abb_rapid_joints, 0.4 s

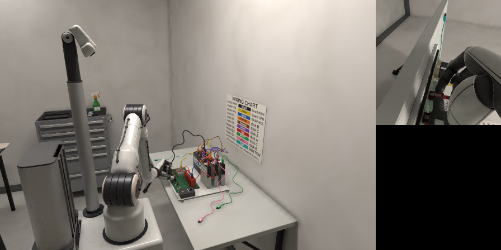R joints -70 49 117 48 -70 -54, 422 559 34, 88 8 -48, -2 99 13, 0, tips 22 52 154, 27 81 156, 9 64 89, -14 61 79, -31 59 72. Torso joints 535. Base. Camera 37 -789 814, 32 90 -29, 94 -34 -1
MoveAbsJ [-69.5,48.6,117.0,48.0,-70.0,-53.7], vmax, fine, tool0;
g_MoveTo 0.0;
Set_thumb [22.2,51.6,153.8];
Set_index [27.5,80.8,156.4];
Set_middle [9.0,63.7,89.0];
Set_ring [-14.2,61.3,78.9];
Set_little [-31.2,59.3,72.1];
Set_torso [535.4];
Set_base [0.0,0.0,0.0];

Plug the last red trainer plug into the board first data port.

MoveAbsJ [-69.7,48.5,116.8,48.6,-68.9,-56.1], vmax, fine, tool0;
Set_thumb [29.0,67.6,146.8];
Set_index [29.6,64.0,146.6];
Set_middle [9.0,63.6,89.1];
Set_ring [-14.3,61.4,78.4];
Set_little [-30.5,59.2,72.6];
Set_base [0.1,0.0,0.0];
